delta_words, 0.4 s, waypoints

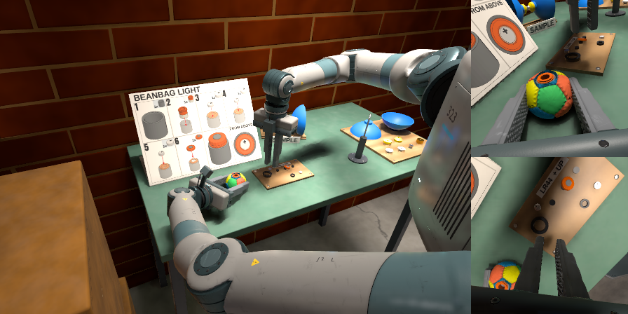R 129 537 801, 1 100 -2, 80 -2 -59, 18. L 17 596 766, 56 31 77, 81 0 -59, 56. Base. Camera 616, 1 55 84, 100 -2 0

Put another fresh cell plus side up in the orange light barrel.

R right 112 down 34 away 36 tipaway 1 L down 1 close 2 B500500500
